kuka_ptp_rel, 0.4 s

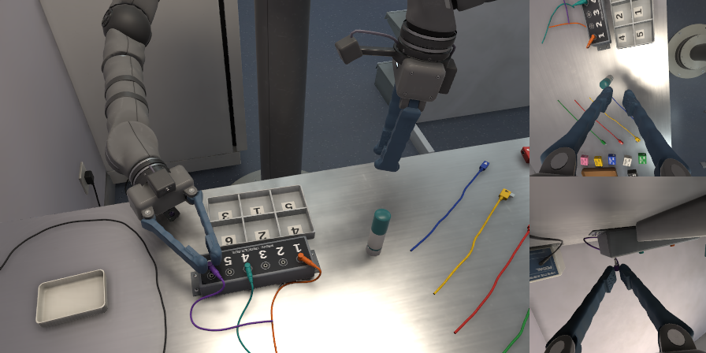R joints 54 7 -52 47 -64 25 -88, 801 71 75, 63 76 -15, -77 64 -2, 7. L joints 88 46 -77 82 -131 113 -87, 632 301 179, 12 -8 -99, -99 -10 -12, 20. Camera 1134 256 632, -67 -19 -72, -25 97 -2

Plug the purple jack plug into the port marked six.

R: PTP_REL {A1 0.17, A2 -0.44, A3 0.14, A4 -1.12, A5 0.09, A6 0.58, A7 -0.55}
R: GRIP(0.3)
